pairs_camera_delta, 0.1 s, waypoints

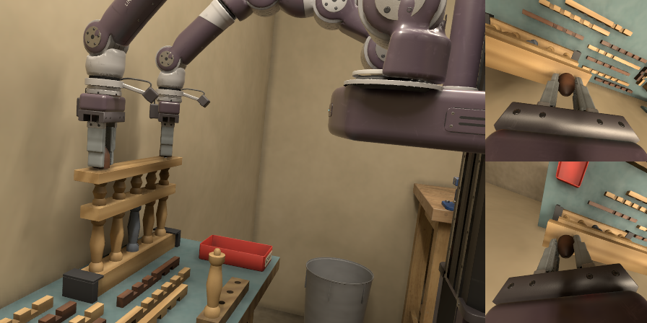R -195 -29 1034, -9 99 13, 22 15 -97, 30. L -272 -4 783, -9 99 13, -11 12 -99, 30. Base. Camera 382, 9 -99 -13

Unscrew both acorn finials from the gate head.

R: position x=+1 y=+1 z=+0 rotation rx=+4.7 ry=-55.7 rz=-7.4 grip=-29 | L: position x=+1 y=-1 z=+0 rotation rx=+5.1 ry=-55.4 rz=-7.1 grip=-29 | base forward=+0 left=+0 turn_left=+0.0
